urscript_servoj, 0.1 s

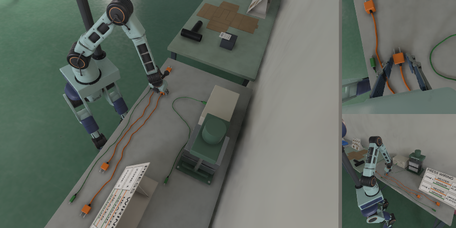R joints -46 38 -10 123 -109 -32 40, 296 349 26, -16 39 -91, 92 39 0, 47. Torso joints 381. Base. Camera 923 -224 1071, -37 40 -84, 66 74 6
servoj([-0.8103, 0.6642, -0.1733, 2.1532, -1.8985, -0.5547, 0.6971])
rq_move(169)
set_torso([0.381])
set_base([0.000, 0.000, 0.0000])

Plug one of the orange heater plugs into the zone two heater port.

servoj([-0.8114, 0.6621, -0.1734, 2.1550, -1.8988, -0.5544, 0.6980])
rq_move(242)
